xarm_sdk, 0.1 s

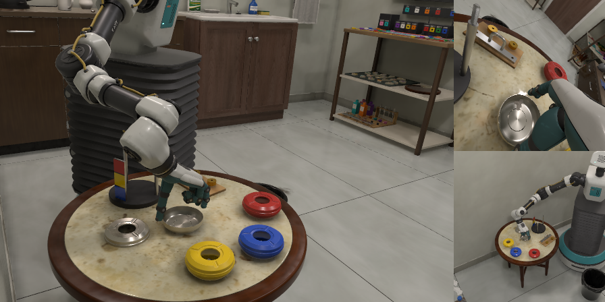R 431 -520 549, 0 0 -100, 50 87 0, 96, tips 15 -12 123, 24 102 126, 6 106 126, -10 40 66, -22 39 59. Base. Camera 775 -1247 1030, -29 88 -38, 94 34 6
arm.set_servo_cartesian([430.9, -520.1, 549.1, -179.9, 0.2, 150.2])
arm.set_gripper_position(850)
arm.move_thumb(14.7, -12.0, 122.9)
arm.move_index(23.7, 101.5, 125.6)
arm.move_middle(6.0, 105.8, 125.6)
arm.move_ring(-9.6, 40.0, 66.1)
arm.move_little(-21.6, 38.6, 59.2)
base.move(0.0, 0.0, 0.0)

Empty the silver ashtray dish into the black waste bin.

arm.set_servo_cartesian([429.9, -524.2, 550.7, -179.3, 0.1, 157.2])
arm.move_thumb(14.7, -11.7, 123.0)
arm.move_index(24.0, 105.4, 124.9)
arm.move_middle(6.0, 105.9, 125.6)
arm.move_ring(-9.6, 39.9, 66.1)
arm.move_little(-21.4, 38.7, 58.9)
